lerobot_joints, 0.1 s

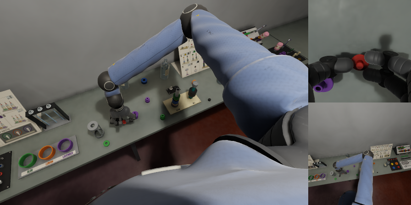R joints 80 18 -115 109 -66 -19 103, 566 4 48, 0 0 -100, 24 97 0, 15, tips 0 -21 159, 15 16 160, -15 16 161. Torso joints 908. Base. Head -21 57. Camera 123 -29 890, 51 -19 -84, -36 -93 0
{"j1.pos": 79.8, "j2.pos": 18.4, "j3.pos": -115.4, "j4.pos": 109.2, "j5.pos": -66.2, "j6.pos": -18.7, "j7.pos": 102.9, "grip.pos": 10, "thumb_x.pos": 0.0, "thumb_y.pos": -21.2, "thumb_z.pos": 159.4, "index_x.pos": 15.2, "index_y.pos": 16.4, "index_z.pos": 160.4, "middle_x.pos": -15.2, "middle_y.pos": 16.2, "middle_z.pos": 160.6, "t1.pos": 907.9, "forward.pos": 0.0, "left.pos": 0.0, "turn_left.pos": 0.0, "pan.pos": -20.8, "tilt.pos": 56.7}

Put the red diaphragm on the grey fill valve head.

{"j1.pos": 79.8, "j2.pos": 18.4, "j3.pos": -115.4, "j4.pos": 109.1, "j5.pos": -66.2, "j6.pos": -18.5, "j7.pos": 102.9, "grip.pos": 0, "thumb_x.pos": 0.0, "thumb_y.pos": -18.1, "thumb_z.pos": 157.8, "index_x.pos": 15.2, "index_y.pos": 13.8, "index_z.pos": 159.3, "middle_x.pos": -15.2, "middle_y.pos": 13.8, "middle_z.pos": 159.4, "t1.pos": 907.8, "forward.pos": 0.0, "left.pos": 0.0, "turn_left.pos": 0.0, "pan.pos": -20.6, "tilt.pos": 56.7}
